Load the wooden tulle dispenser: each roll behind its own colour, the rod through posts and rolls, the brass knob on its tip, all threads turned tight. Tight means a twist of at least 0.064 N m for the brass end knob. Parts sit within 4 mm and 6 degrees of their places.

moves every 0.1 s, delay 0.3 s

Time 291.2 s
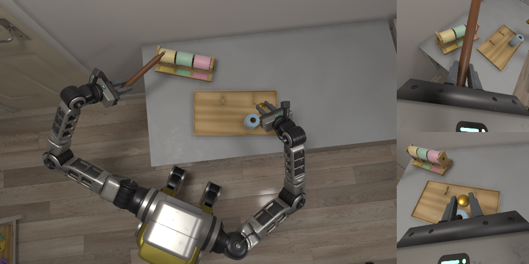C580 R566733317470564570592500539027e593743224 L436718335563564543556500417021e365727264

L501500500 B500500448
B500500442
B500500436
R501500499 B500500431
L501499500 B500500427
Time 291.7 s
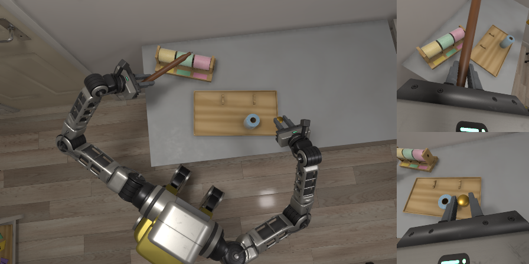C580 R585733300482564574597500523027e597743203 L460718340570564532542500409021e379726283

B500500423
L500500500 B500500421
B500500420
B500500420
B500500421
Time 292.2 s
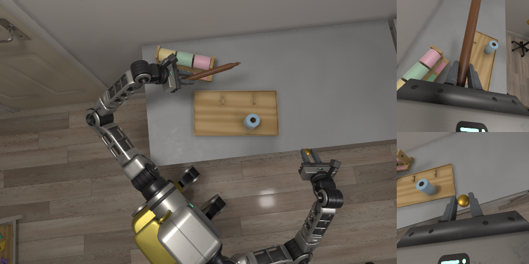C580 R611734264504564577600500495027e594743168 L502718339576564511514500401021e408725307

B500500424
B500500427
B500500430
B500500435
B500500441
